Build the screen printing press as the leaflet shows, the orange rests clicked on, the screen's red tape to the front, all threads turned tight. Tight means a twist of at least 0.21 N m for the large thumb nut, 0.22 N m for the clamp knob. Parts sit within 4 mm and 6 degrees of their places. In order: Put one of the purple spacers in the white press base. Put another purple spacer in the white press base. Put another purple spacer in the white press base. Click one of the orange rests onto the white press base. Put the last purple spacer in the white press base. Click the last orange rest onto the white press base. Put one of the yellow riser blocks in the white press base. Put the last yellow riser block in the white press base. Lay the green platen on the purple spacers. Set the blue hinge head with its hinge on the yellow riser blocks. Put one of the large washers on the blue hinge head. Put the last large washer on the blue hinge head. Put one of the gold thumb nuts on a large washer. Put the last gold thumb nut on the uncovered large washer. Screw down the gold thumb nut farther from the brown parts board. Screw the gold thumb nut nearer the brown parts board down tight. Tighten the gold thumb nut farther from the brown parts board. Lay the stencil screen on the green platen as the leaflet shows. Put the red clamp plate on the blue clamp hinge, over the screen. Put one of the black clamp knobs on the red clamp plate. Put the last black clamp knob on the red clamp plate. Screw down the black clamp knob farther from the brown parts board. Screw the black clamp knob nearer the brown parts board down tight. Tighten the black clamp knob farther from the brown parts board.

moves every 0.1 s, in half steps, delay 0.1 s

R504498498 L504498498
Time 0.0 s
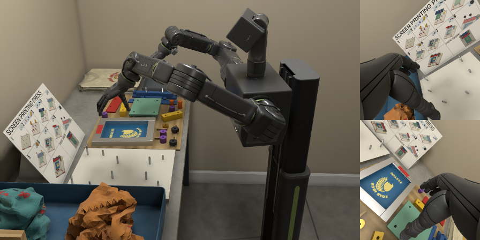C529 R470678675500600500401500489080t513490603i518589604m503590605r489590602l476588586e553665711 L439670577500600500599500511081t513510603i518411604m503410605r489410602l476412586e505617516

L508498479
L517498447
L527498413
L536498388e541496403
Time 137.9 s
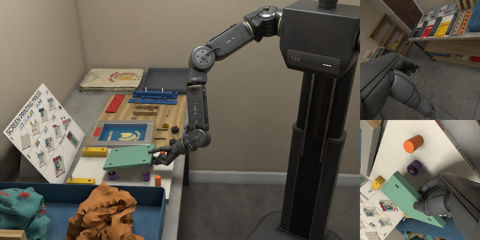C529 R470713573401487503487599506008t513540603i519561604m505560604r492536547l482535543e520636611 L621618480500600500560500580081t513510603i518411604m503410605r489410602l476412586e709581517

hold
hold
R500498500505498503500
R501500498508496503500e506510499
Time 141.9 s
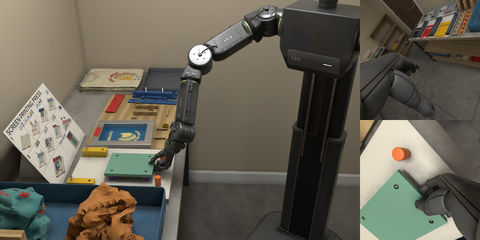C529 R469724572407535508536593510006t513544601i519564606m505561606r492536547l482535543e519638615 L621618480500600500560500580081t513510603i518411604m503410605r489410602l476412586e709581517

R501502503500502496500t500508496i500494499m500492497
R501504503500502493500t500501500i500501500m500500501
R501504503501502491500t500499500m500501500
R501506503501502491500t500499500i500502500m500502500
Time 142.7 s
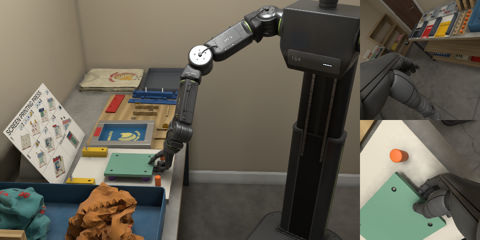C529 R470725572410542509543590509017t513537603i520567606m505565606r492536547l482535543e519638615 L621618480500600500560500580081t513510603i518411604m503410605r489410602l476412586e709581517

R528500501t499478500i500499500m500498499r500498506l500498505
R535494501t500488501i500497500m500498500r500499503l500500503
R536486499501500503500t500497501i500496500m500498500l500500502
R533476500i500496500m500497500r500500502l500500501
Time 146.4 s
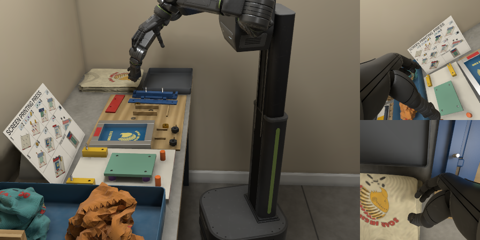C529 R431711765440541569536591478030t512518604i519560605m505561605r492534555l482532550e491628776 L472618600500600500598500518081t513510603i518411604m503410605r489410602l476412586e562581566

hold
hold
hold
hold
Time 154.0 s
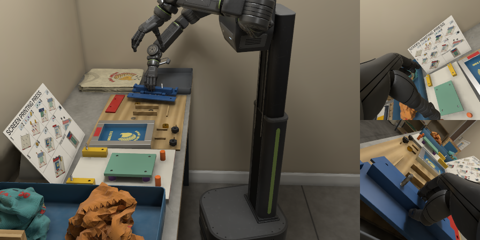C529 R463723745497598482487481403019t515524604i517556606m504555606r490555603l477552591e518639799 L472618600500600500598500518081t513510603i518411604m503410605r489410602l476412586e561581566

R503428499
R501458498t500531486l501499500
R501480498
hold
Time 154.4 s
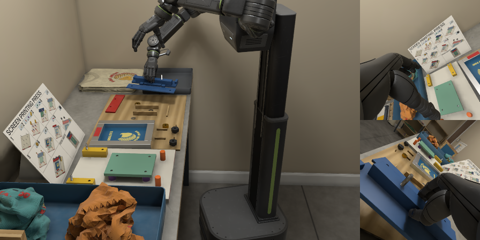C529 R464712745497598482487481403019t515524604i516556606m504555606r489554602l478552592e520632804 L472618600500600500598500518081t513510603i518411604m503410605r489410602l476412586e561581566

hold
hold
hold
B502504504
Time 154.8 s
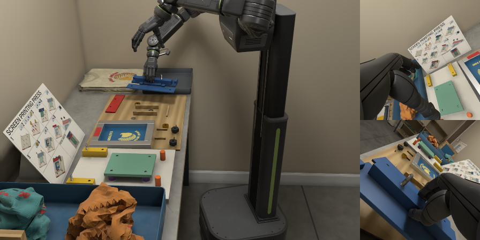C529 R464712745497598481487481403019t515524604i516556606m504555606r489554602l478552592e520632804 L472618600500600500598500518081t513510603i518411604m503410605r489410602l476412586e561581566

Rt499531486i501480492m500490495l500499500 B506512510
B510521517
R500494488 B514530524
B518538530
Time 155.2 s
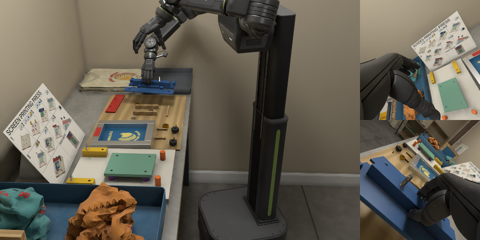C529 R460712735498598481491481402019t514524604i518556606m503555606r490555602l478552592e515632797 L474618590500600499598500521081t513510603i518411604m503410605r489410602l476412586e564581561

Rt499532486i499482493 B521544535
B523550540
B525554544
R506492502 B526558547
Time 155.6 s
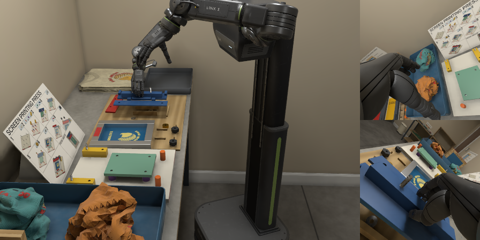C529 R450712698500598481502481402019t513523604i519555606m503555606r490555603l478552592e499632769 L480619555500600500595500532081t513510603i518411604m503410605r489410602l476412586e573581539

B527561549
B527562550
B527562550
B527560549
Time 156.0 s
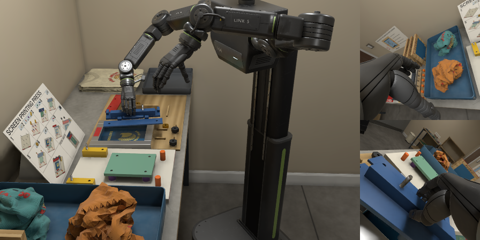C529 R445712642503598482519481404019t513523604i519555606m503555606r490555603l478552592e480632716 L498619507500600500588500548081t513510603i518411604m503410605r489410602l476412586e594581504

B526557547
B524553543
B522548539
B520542534
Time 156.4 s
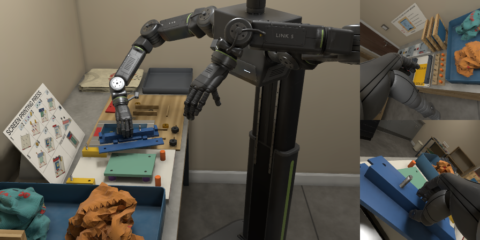C529 R446712603505598482530481406019t513523604i519555606m503555606r490555603l478552592e473632685 L516619475500600500581500558081t513510603i518411604m503410605r489410602l476412586e609581486

B517535529
B513528522
B509519516
B505510509
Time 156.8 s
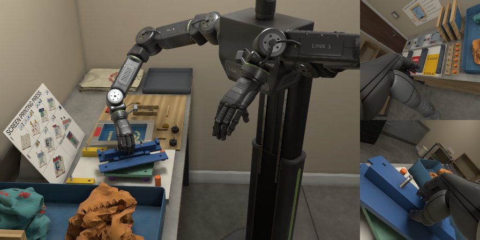C529 R451712575507598483538482409019t513523604i519555606m503555606r490555603l478552592e469632655 L531619453500600501576500565081t513510603i518411604m503410605r489410602l476412586e625581471

hold
hold
hold
R503494499498500499500
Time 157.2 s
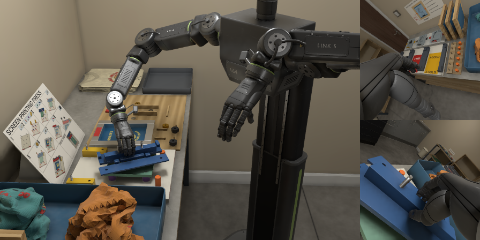C529 R450712575507598482538481410019t513523604i519555606m503555606r490555603l478552592e469632654 L532618454500600500576500565081t513510603i518411604m503410605r489410602l476412586e626581470

Ri498482493m501491496r501493498l499499500
R505492496
hold
hold
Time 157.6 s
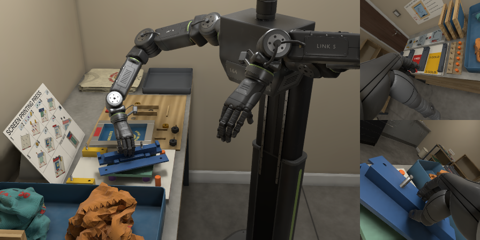C529 R451712574507598482538481410019t513523604i518555605m504555606r490555603l477552592e469632653 L532619453500600500576500565081t513510603i518411604m503410605r489410602l476412586e626581470

hold
hold
hold
hold
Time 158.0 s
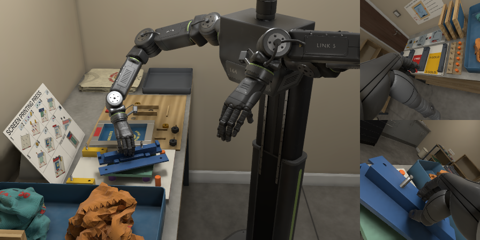C529 R450712574507598482538481410019t513523604i518555605m504555606r490555603l477552592e469632653 L532618454500600500576500565081t513510603i518411604m503410605r489410602l476412586e626581470

hold
Re507512504
Re513526506
Re520534510
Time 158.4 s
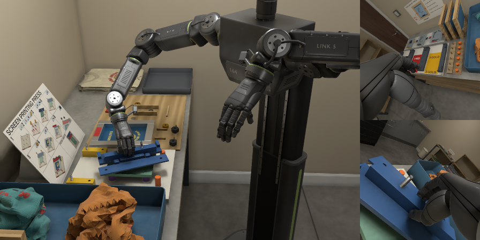C529 R450712574507598482539481410019t513523604i518555605m504555606r490555603l477552592e470634654 L532618453500600500576500565081t513510603i518411604m503410605r489410602l476412586e626581470

Re524540511
Rm500491496l501500500e525542509
Re529548507
Re531552503
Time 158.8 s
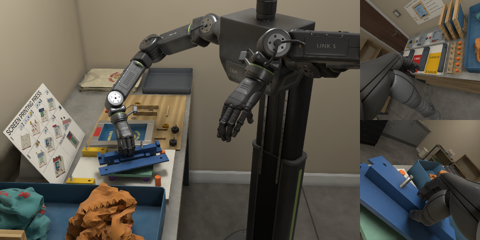C529 R451712574508598482539481410019t513523604i518555605m504555606r490555603l478552592e474641656 L532618453500600500576500565081t513510603i518411604m503410605r489410602l476412586e626581470

Re535554501
R502492501e538558496
Re541562491
R493492503497516501500e542554498
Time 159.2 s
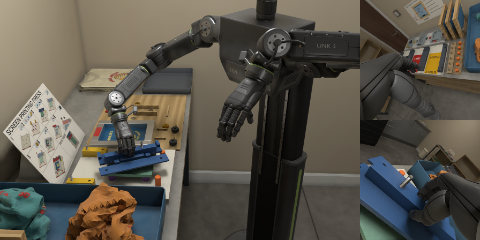C529 R451712574508598482539481410019t513523604i518555605m504555606r490555603l478552592e481651656 L532618453500600500576500565081t513510603i518411604m503410605r489410602l476412586e626581470

R481492504497536501500
R466490505497558501500
R459490505497572501500
R454490506497580501500
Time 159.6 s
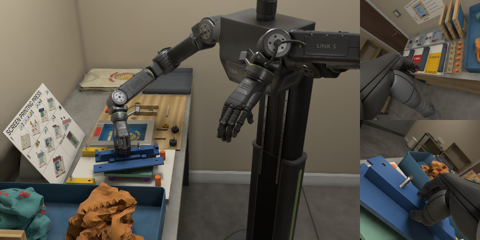C529 R446712575503598481517481403019t513523604i518555605m504555606r490555603l478552592e486654658 L532618453500600500576500565081t513510603i518411604m503410605r489410602l476412586e626581470

R451490507497584501500
R450490504497584501500e514498516
R452488500496584502500e532530499
R453486496495584504500
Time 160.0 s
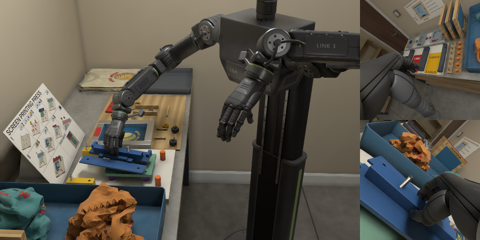C529 R436713576493598482463481409019t513523604i518555605m504555606r490555603l478552592e490654662 L532618454500600500576500565081t513510603i518411604m503410605r489410602l476412586e626581470

R452486498495586504500t500531486r501492497l500499499
R448486503497588505500
R447488504497590505500
R448488503500588504500r500493497l499500500
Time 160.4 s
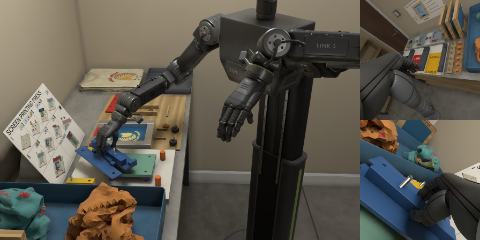C529 R427712576484598487423479439019t513523604i517555605m504555606r490555603l478552591e502670652 L532618454500600500576500565081t513510603i518411604m503410605r489410602l476412586e626581470

R451488499500588504500
R453488499500582504500
R457488496500574504500
R464488496500562504500
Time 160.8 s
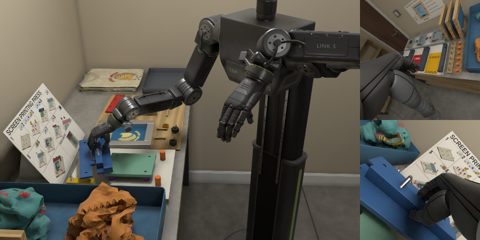C529 R418712577479598495405479478019t512523604i517555605m504555606r490555602l477552591e508679636 L532618453500600500576500565081t513510603i518411604m503410605r489410602l476412586e626581470

R474488496501550503500
R485488498501532503500
hold
hold
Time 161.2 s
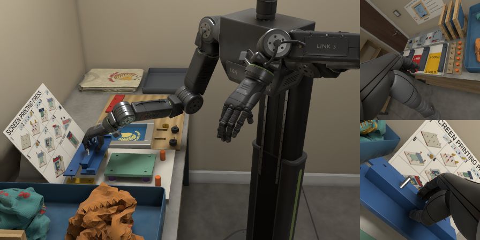C529 R414711577478598501403478505019t512523604i517555605m504555606r490555602l477552591e508681621 L532619453500600500576500565081t513510603i518411604m503410605r489410602l476412586e626581470

R501490498
R501490498501500503500
hold
R503492499502500504500
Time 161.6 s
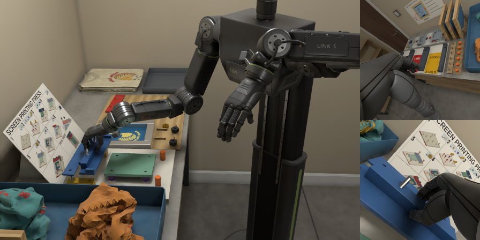C529 R413711577478597502403478506019t512523604i517555605m504555606r490555602l477552591e508681619 L532618453500600500576500565081t513510603i518411604m503410605r489410602l476412586e626581470

hold
R504492500
hold
hold
Rt501531486l501499500
